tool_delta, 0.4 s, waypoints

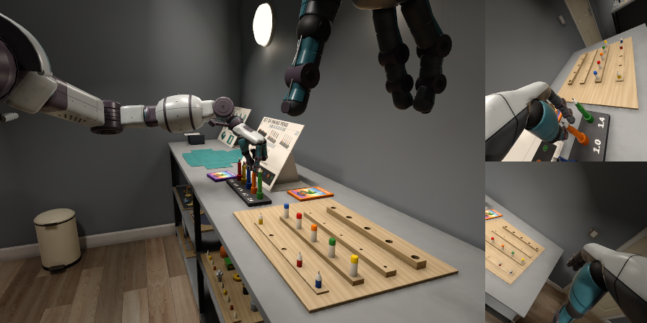R 115 10 314, 0 100 0, 93 0 37, 119, tips 21 -14 152, 30 130 154, 6 130 155. L 41 293 1127, 9 100 -2, -89 9 46, 0, tips 9 -46 153, 37 -66 155, 9 -56 87. Base. Camera 415, 0 23 97, 100 2 0

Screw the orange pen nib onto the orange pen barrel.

R499500500500500500500 L500500499500500500504t515506500i488495500m500500500 B500500500
